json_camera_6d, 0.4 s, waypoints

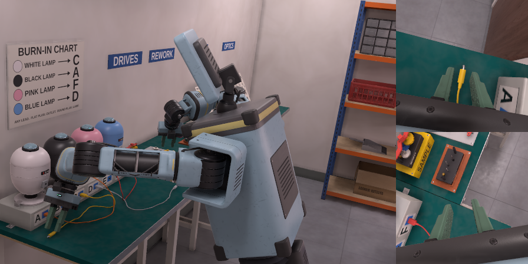R -140 55 1992, -18 71 68, 98 5 21, 34. L -494 322 1466, -27 94 -21, -93 -20 32, 29. Base. Camera 807, 10 -95 -28
{"right": {"position": [-0.140, 0.055, 1.992], "rotation": [-0.115, -0.702, 0.703, 0.977, 0.050, 0.209], "gripper": 0.034}, "left": {"position": [-0.494, 0.322, 1.466], "rotation": [-0.265, -0.279, -0.923, -0.925, -0.197, 0.325], "gripper": 0.029}, "base": [0.000, 0.000, 0.000]}

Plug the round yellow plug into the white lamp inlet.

{"right": {"position": [-0.123, 0.051, 1.998], "rotation": [-0.039, -0.692, 0.721, 0.990, 0.071, 0.122], "gripper": 0.034}, "left": {"position": [-0.494, 0.322, 1.466], "rotation": [-0.266, -0.278, -0.923, -0.925, -0.197, 0.326], "gripper": 0.029}, "base": [0.000, 0.000, 0.000]}
